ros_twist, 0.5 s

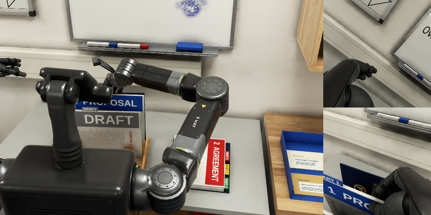R 549 57 1137, 1 50 -86, 100 8 6, 0, tips 15 38 124, 22 53 126, 3 53 124, -12 51 122, -27 51 109. L 528 341 1251, 50 -81 -30, -85 -52 -1, 96, tips 15 12 123, 21 -106 124, 4 -106 125, -13 -107 122, -28 -104 102. Base. Camera -687 -277 1823, 86 8 -50, 9 -100 -1

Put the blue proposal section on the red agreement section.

right_twist: {linear: {x: 0.006, y: -0.172, z: 0.123}, angular: {x: 0.00, y: 0.13, z: 0.03}}
right_gripper: {position: 0.000}
right_thumb: {thumb_x: 0.000, thumb_y: 0.000, thumb_z: 0.000}
right_index: {index_x: 0.000, index_y: 0.000, index_z: 0.000}
right_middle: {middle_x: 0.000, middle_y: 0.000, middle_z: 0.000}
right_ring: {ring_x: 0.000, ring_y: 0.000, ring_z: 0.000}
right_little: {little_x: 0.000, little_y: 0.000, little_z: 0.000}
left_twist: {linear: {x: 0.000, y: 0.000, z: 0.000}, angular: {x: 0.00, y: 0.00, z: 0.00}}
left_gripper: {position: 0.096}
left_thumb: {thumb_x: 0.000, thumb_y: 0.000, thumb_z: 0.000}
left_index: {index_x: 0.000, index_y: 0.000, index_z: 0.000}
left_middle: {middle_x: 0.000, middle_y: 0.000, middle_z: 0.000}
left_ring: {ring_x: 0.000, ring_y: 0.000, ring_z: 0.000}
left_little: {little_x: 0.000, little_y: 0.000, little_z: 0.000}
cmd_vel: {linear: {x: 0.000, y: 0.000}, angular: {z: 0.000}}
